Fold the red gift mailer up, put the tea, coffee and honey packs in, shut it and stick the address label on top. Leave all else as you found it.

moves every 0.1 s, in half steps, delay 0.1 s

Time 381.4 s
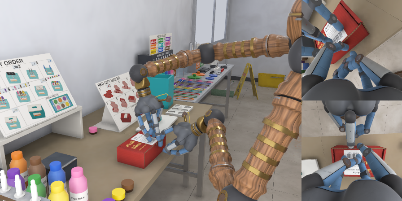C517 R508630543529595486408523468000t500528660i532505690m499536690r459500691e574549610 L517648539432565535546500589000t500465615i530500680m501507640r495500675e561628414

R503504501t500501499r508504499 L518494487i497500501
R503514501m500498500r504504499 L521496483t500501506i493500499
R503514501 L518496485i492500497
R502512499m500498500 L512498491t500500507
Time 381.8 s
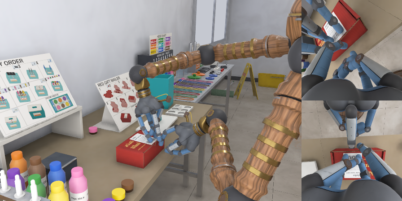C517 R508631543530594484408524469000t500528660i532505690m500535690r468503690e574550610 L520647536432565535546500589000t500465614i528500681m501508639r495500675e561627411

Rt500500499m499497499
Rt500500499
Rt500499500r500501500
R506506500t500501499m498497499r500501500 L503498497t500501505
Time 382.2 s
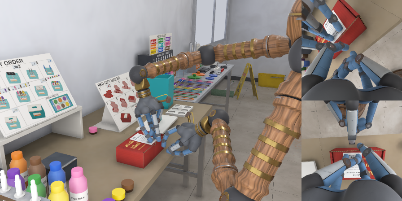C517 R508632543529594484408523469000t500527661i532505690m500534690r469502689e575551610 L521647536432565535546500589000t500465615i525500679m501507640r495500675e562627411

R504488500r500502500 L514492480
R504468505m498498500e496480501 L518484459497502499500e485482465
R509454522503502503500m500501500r499500501 L497470441492504497500t500501506e474472454
R514454542505506507500m500501500 L470460434488504492500e473468452
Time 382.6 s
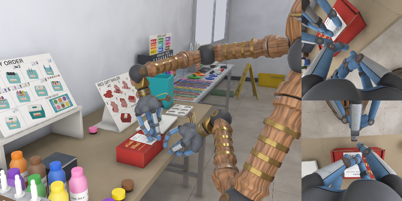C517 R508627544529594484408523469000t500527660i532505690m499534690r469504689e576547612 L523645530433565535547501588000t500465614i525500679m501508639r495500675e559624404

R520462557505508509500m500499499 L455456434488504490500t500500507e473466452
R523466566508508510500m500502500 L453456433488506490500e475464452
R525470570509508512500m500498500 L453454433488506492500e476464454
R525470570509508512500 L454454432488504492500e476464455
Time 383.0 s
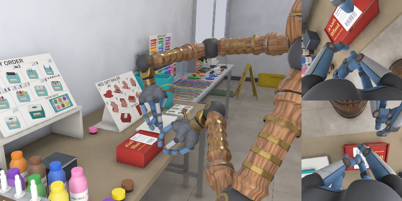C517 R512620557521597488405518475000t500527660i532505690m499536689r468504690e585540624 L514635515439573532551505586000t500465615i525500679m501508639r495500675e553616392

R524470568509508512500t500501499 L454454432488504492500t500501505e476462460
R524470568508508510500m500501500 L455456434488506492500e476462460
R522472562508508510500m500498500 L460460440490504491500e478464466
R518476553507506508500t500502499 L465466449491504493500t500501506e481466473
